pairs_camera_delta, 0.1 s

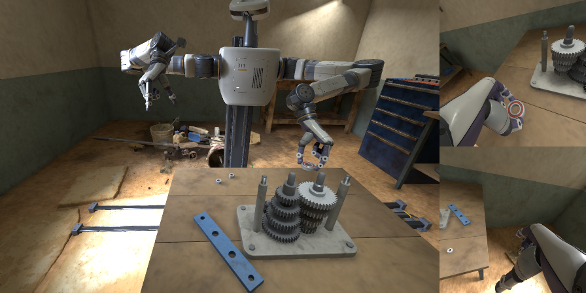R -193 -142 658, 26 93 24, -52 35 -78, 72, tips 15 -12 123, 15 106 124, 7 44 75, -10 40 66, -22 39 60. L 282 54 615, -26 95 18, -73 -32 61, 23, tips 15 -19 124, 15 -70 125, 7 -44 66, -10 -42 59, -22 -41 53. Base. Camera 386, 3 -90 -43

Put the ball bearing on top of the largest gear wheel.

R: position x=+0 y=+0 z=+0 thumb thumb_x=+0 thumb_y=+0 thumb_z=+0 index index_x=+0 index_y=+0 index_z=+0 middle middle_x=+0 middle_y=+0 middle_z=+0 ring ring_x=+0 ring_y=+0 ring_z=+1 little little_x=+0 little_y=+0 little_z=+0 | L: position x=-17 y=-9 z=-56 rotation rx=+0.1 ry=-2.2 rz=-1.1 grip=-15 thumb thumb_x=+1 thumb_y=-12 thumb_z=-1 index index_x=+2 index_y=+10 index_z=-3 middle middle_x=+0 middle_y=-1 middle_z=-2 ring ring_x=-1 ring_y=-1 ring_z=-2 little little_x=+0 little_y=-1 little_z=-2 | base forward=+0 left=+0 turn_left=+0.0
